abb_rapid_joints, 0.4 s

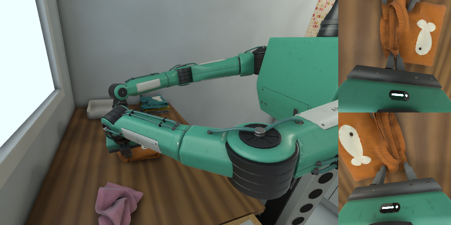R joints 72 21 -79 55 86 -82 -66, 736 -148 803, -9 19 -98, 99 14 -7, 52. L joints 73 11 -86 57 96 -69 -39, 704 -19 804, -9 -38 -92, -98 -15 15, 5. Torso joints 611. Base. Camera 643 503 1227, -15 -90 -41, -99 13 8
T_ROB_R: MoveAbsJ [71.9,20.7,-79.2,54.8,85.7,-82.1,-65.7], vmax, fine, tool0;
T_ROB_R: g_MoveTo 52.3;
T_ROB_L: MoveAbsJ [73.5,11.4,-86.5,57.0,96.2,-69.5,-38.9], vmax, fine, tool0;
T_ROB_L: g_MoveTo 5.4;
Set_torso [611.3];
Set_base [0.0,0.0,0.0];

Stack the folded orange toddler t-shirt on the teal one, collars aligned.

T_ROB_R: MoveAbsJ [72.4,17.7,-79.1,48.7,87.3,-85.5,-69.1], vmax, fine, tool0;
T_ROB_L: g_MoveTo 0.0;
Set_base [0.0,0.1,0.0];
